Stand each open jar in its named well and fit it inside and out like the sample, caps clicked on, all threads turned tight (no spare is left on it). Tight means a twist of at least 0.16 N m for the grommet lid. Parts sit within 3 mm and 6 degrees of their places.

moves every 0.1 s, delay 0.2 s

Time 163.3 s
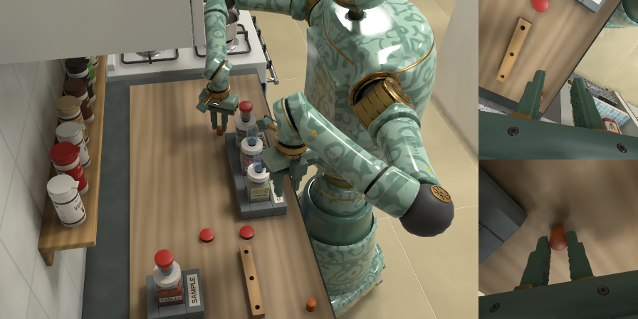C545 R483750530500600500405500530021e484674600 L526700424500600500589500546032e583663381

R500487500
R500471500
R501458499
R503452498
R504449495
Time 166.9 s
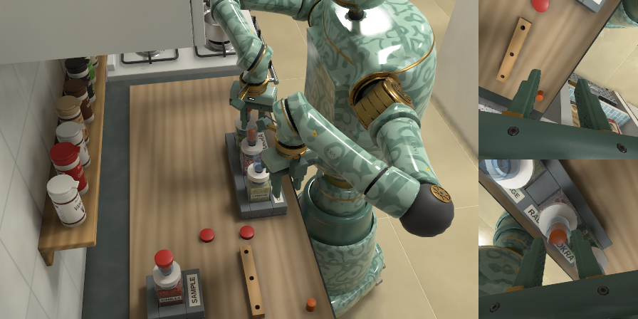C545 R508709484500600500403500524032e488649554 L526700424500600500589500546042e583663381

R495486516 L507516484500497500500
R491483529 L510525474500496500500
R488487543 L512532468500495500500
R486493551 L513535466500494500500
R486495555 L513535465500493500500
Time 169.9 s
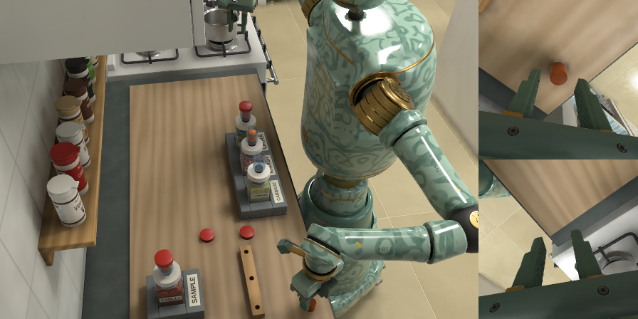C545 R495700591500600500403500524032e532663651 L542747382500600500575500566042e614687390

hold
hold
L500499500500500500475
hold
hold
hold
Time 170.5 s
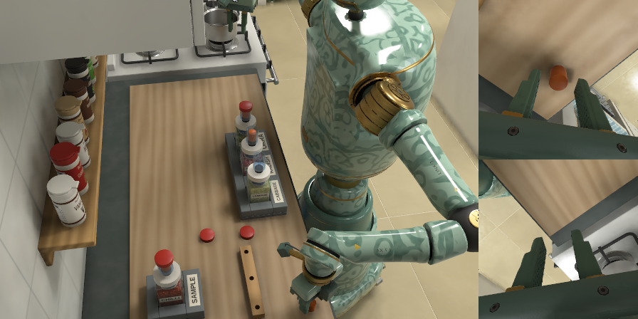C545 R495700591500600500403500524032e532663651 L542749382500600500575500566034e614686390

L498492504
L494479513
L490469524
L486465534e485488492
L483466540e478487490
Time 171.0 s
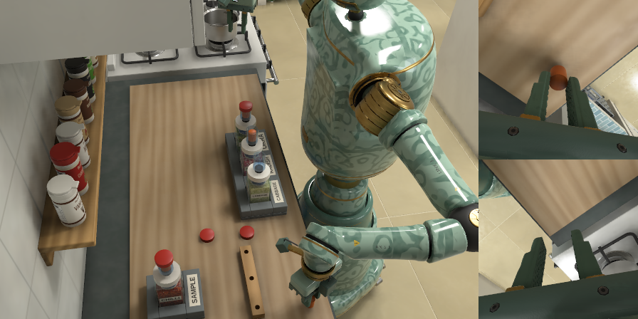C545 R495700591500600500403500524032e532663651 L541747383500600500575500566021e613684389

L482467542e472484489
L482468543
L483469545
L483469546
L483470546
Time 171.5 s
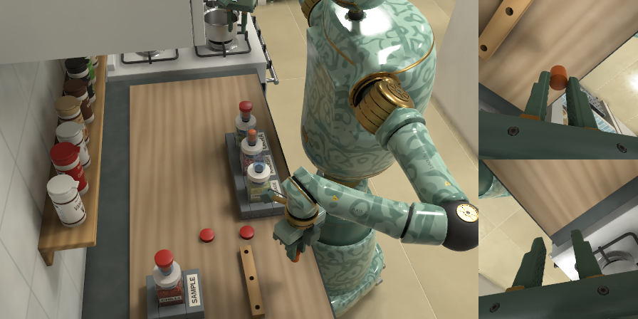C545 R495700591500600500403500524032e532663651 L531728405500600500575500566021e601676384

L484471546
L484472547500500500500e451467504
L484472548
L484472549
L485474550
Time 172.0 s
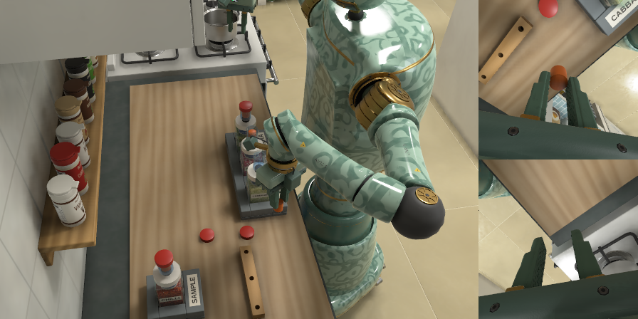C545 R495700591500600500403500524032e532663651 L523714427500600500575500566021e577662382

L486477550
L488484546
L491496536
L494502523501499501500
L497502510
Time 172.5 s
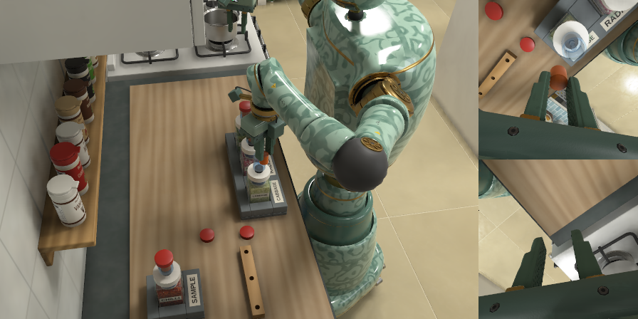C545 R495700591500600500403500524032e532663651 L514700455501600499575500566021e551644392

hold
L500500500
hold
L500502500
L501506500
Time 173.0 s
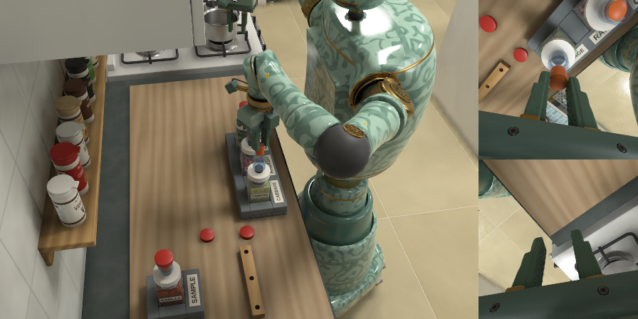C545 R495700591500600500403500524032e532663651 L512701461500600500575500566021e546642396

L501511500
L501515500
L501515500
L500511500
L500506500
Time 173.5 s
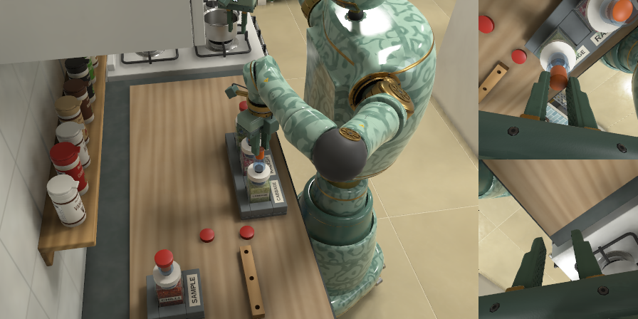C545 R495700591500600500403500524032e532663651 L512705461500600500575500566021e544644396

hold
hold
hold
L501499500500500500535
hold
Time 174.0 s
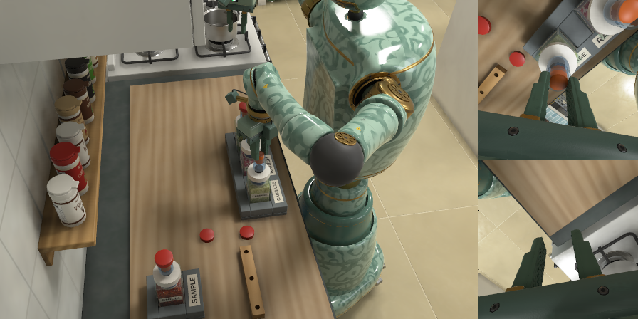C545 R495700591500600500403500524032e532663651 L512709461500600500575500566021e544646395

hold
L500500500
L499494496500501500500
L497483488500503500500
L493483476500505500500
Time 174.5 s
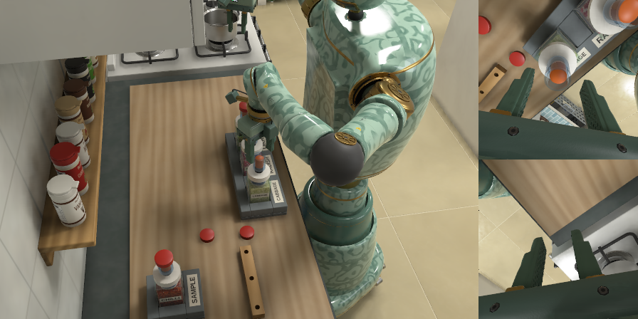C545 R495700591500600500403500524032e532663651 L512708461500600500575500566056e544646395

L489496463500507500500
L487515458500508500500
L488530461500507500500
L491540470500505500500
L494547478499504500500
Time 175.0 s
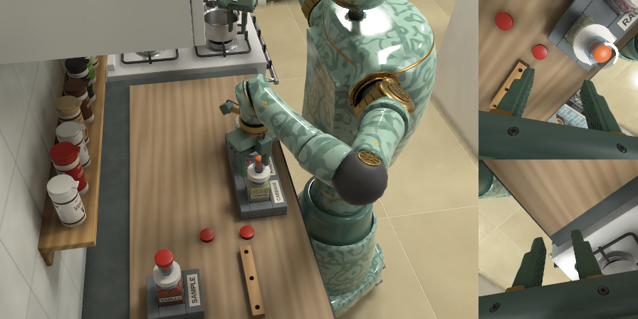C545 R495700591500600500403500524032e532663651 L508708444500600501582500557056e553651389

L496550485499503500500
L497552490499502500500
L498548494
L500539498500501501500
L501526500e499508500
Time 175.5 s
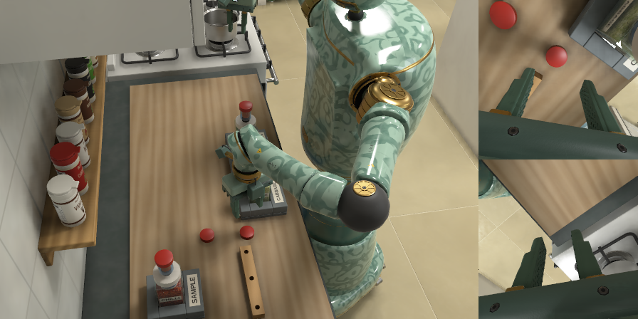C545 R495700591500600500403500524032e532663651 L505733434501600500585499553056e557665385

L501512500
L500502500
hold
hold
hold
L500507500
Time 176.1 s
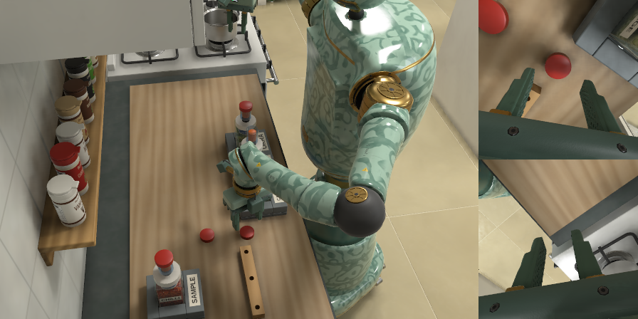C545 R495700591500600500403500524032e532662651 L505743434500600500585500552056e556669385

L500516500
L500522500
L500522500
L501519500
L501513500
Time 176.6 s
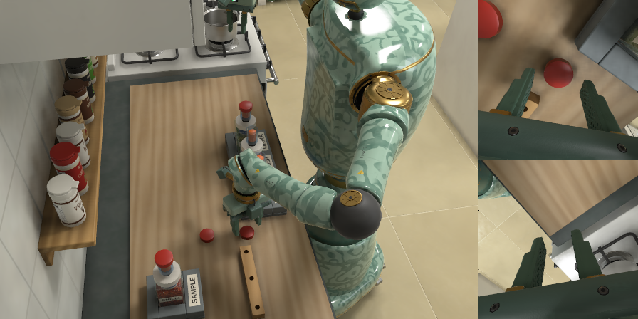C545 R495700591500600500403500524032e532662651 L505750434500600500585500552056e555672386

L500506500
hold
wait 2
L500499500500500500464
hold
hold
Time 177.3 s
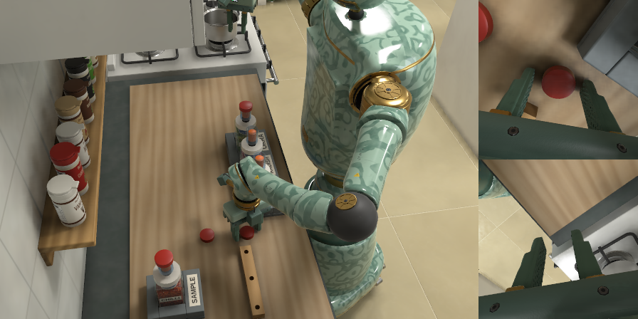C545 R495700591500600500403500524032e532662651 L505754434500600500585500552056e554675386

hold
L501492500
L501477500
L500463501
L501454502
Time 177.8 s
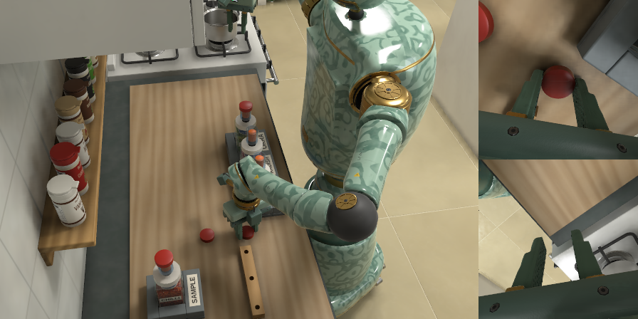C545 R495700591500600500403500524032e532662651 L505753434500600500585500552037e554674386

L501451504
L502450506
L503450510
Re500500499 L505452513e497474504
L506453518
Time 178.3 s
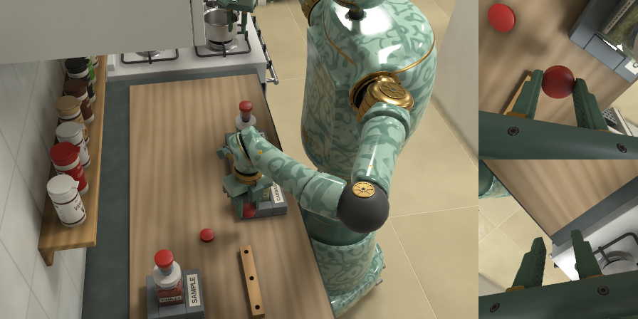C545 R495700591500600500403500524032e532662651 L505730436499600500585500552036e557665385

L507456524
L509462531
L512471537
L512484537
L510498531
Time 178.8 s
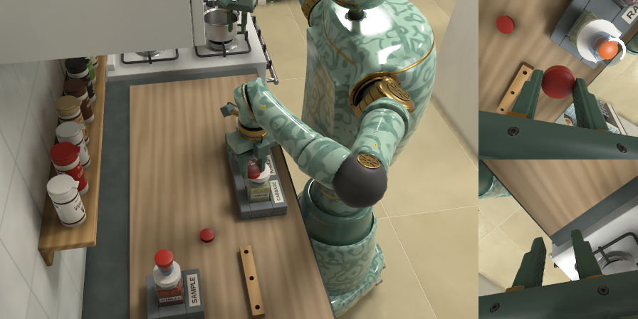C545 R495700591500600500403500524032e532662651 L508706447500600500585500552036e553651389

L507506521
L503508509
L501505502
hold
L500500500
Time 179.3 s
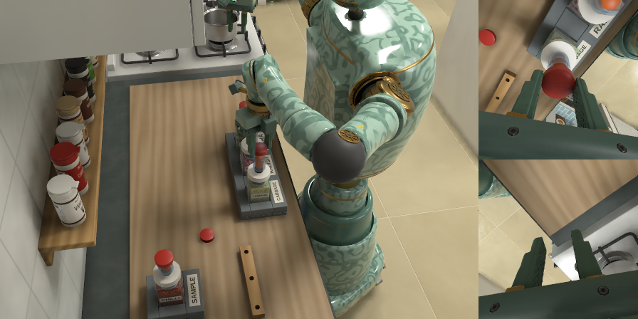C545 R495700591500600500403500524032e532662651 L512704461500600500585500552036e544645395

hold
hold
L501506500
L501511500
L501510500
L500507500
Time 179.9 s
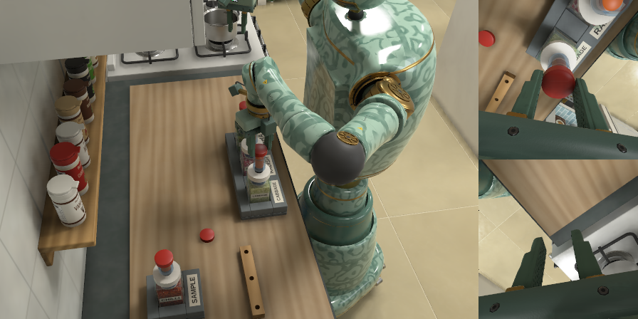C545 R495700591500600500403500524032e532662651 L512706461500600500585500552036e544646395

L500505500
L500504500
hold
hold
L501500500
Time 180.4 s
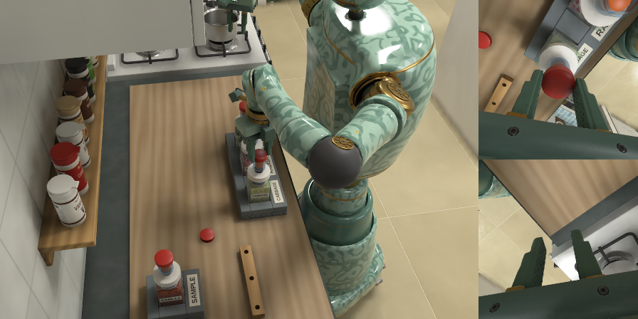C545 R495700591500600500403500524032e532662651 L512710461500600500585500552036e543648395

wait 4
L500500499
L500503499
L501506500
L501509500
L501510500500500500500
L501510499
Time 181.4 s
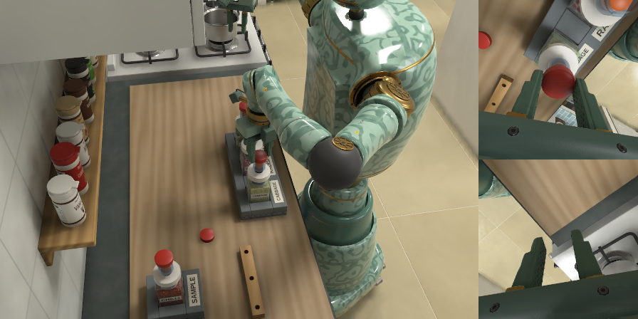C545 R495700591500600500403500524032e532662651 L512710461500600500585500552037e543648395

hold
L501506499
L501503499
hold
hold
L500500500500500500500
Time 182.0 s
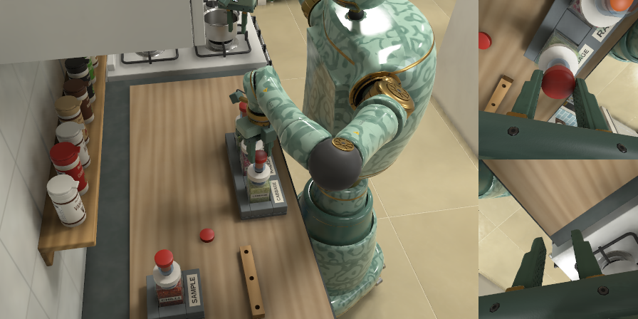C545 R495700591500600500403500524032e532662651 L512710461500600500585500552037e543649395

hold
hold
hold
L501500500500500500519
hold
hold
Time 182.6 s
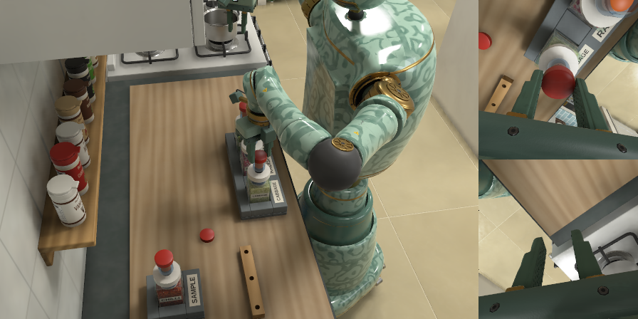C545 R495700591500600500403500524032e532662651 L512710461499600500585500552036e543649395

hold
L500499500
L498488498
L495475495
L483478485
L468492474
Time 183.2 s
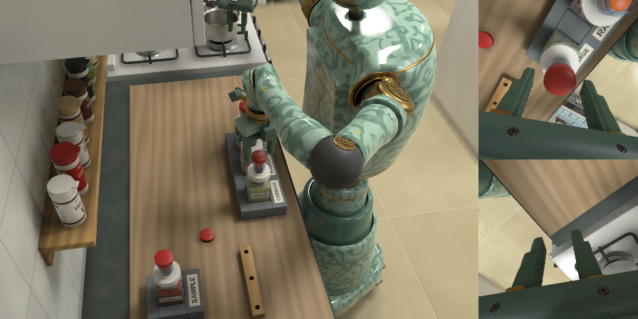C545 R495700591500600500403500524032e532662651 L512707460500600500585500552055e543648395

L460505467
L459514465
L461522467499500500500
L464529470
L468537474
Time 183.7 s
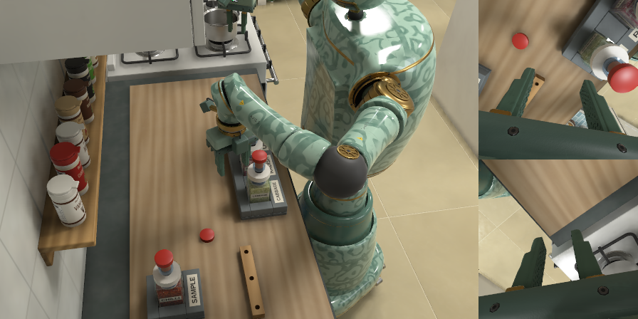C545 R495700591500600500403500524032e532662651 L494707445500600501585499552055e546651393

L473544478
L480548484
L487552489
L493547494
L498540498
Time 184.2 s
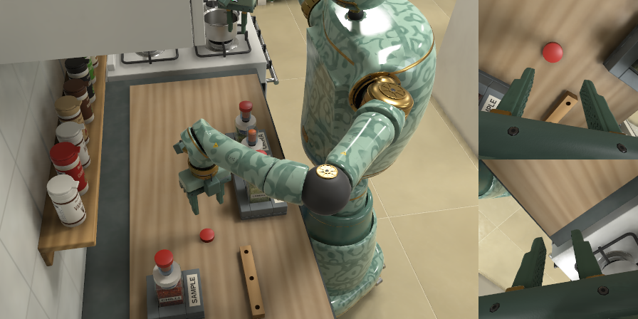C545 R495700591500600500403500524032e532662651 L480729433501600500585499552055e541663393

L500524500
L501509500
hold
hold
L500508500
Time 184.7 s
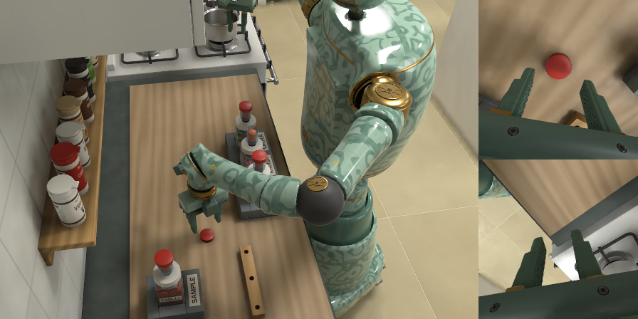C545 R495700591500600500403500524032e532662651 L479743432500600500585500552055e539672394

L500516500
L500521500
L500522501
L501519500
L501513500500500500500
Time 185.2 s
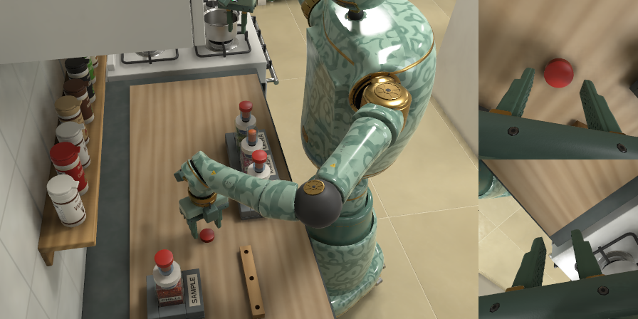C545 R495700591500600500403500524032e532662651 L479750432500600500585500552055e539675394

hold
L500501500
L500500500
hold
L501500500500500500464
hold
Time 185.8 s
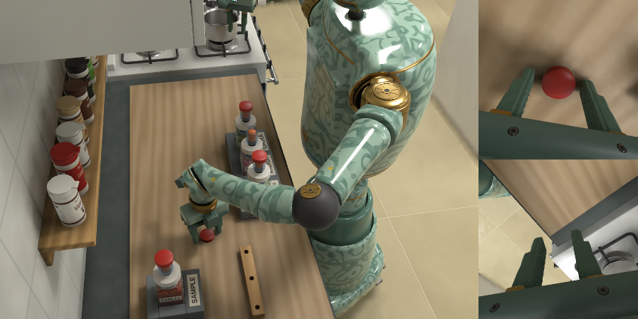C545 R495700591500600500403500524032e532662651 L479755432500600500585500552055e538678395

hold
L500499500
L500496500
L501483502
L503468505e502481497
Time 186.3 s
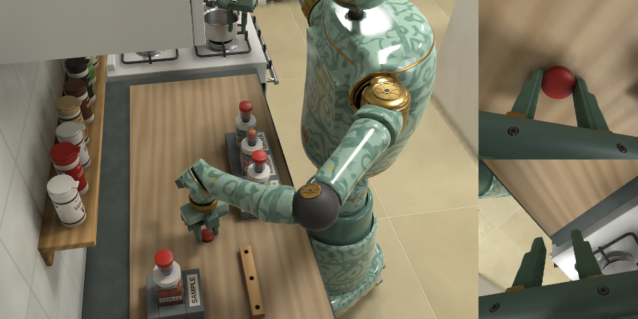C545 R495700591500600500403500524032e532662651 L479754432500600500585500552037e538678395

L508457513
L512453520
L515455526
L517458530
L519461533
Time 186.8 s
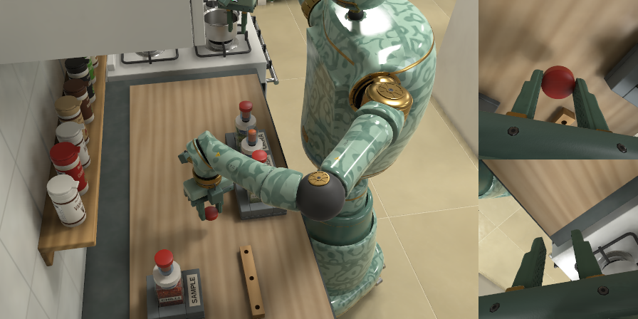C545 R495700591500600500403500524032e532662651 L482735438499600500585501552037e539669394

L521463536
L522466538
L522468539
L523470541
L524472542
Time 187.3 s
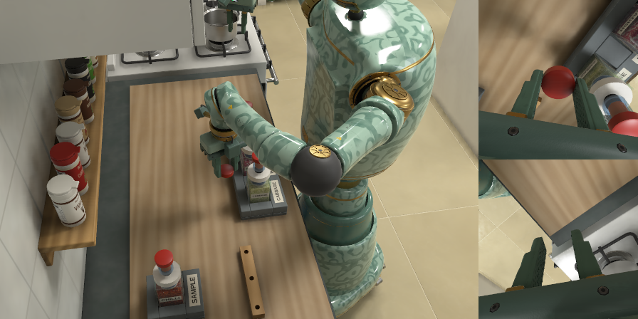C545 R495700591500600500403500524032e532662651 L492716457500600500585500552037e536656397

L525475542
L525479542
L522489538501500500500
L518498531
L510504518
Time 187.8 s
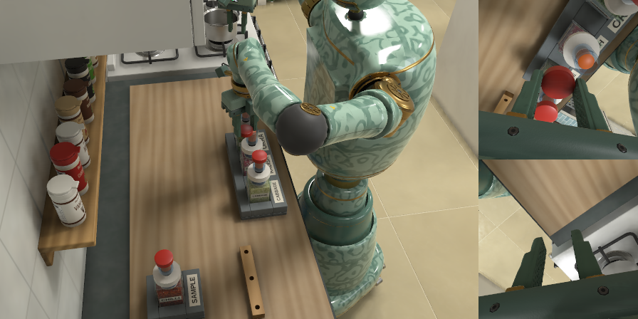C545 R495700591500600500403500524032e532662651 L505703479500600499585500552037e529641409

L504506506
hold
hold
hold
hold
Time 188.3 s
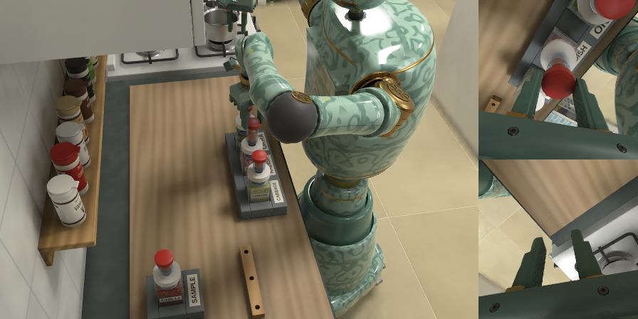C545 R495700591500600500403500524032e532662651 L508705485500600500585500552037e525639415

hold
L500506501
L500511501
L500511501
L500508500
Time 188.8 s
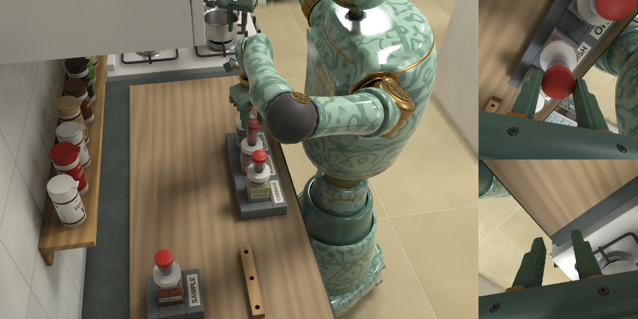C545 R495700591500600500403500524032e532662651 L508706486500600500585500552037e524640415

L500506499
L500504499
L500502500
hold
hold
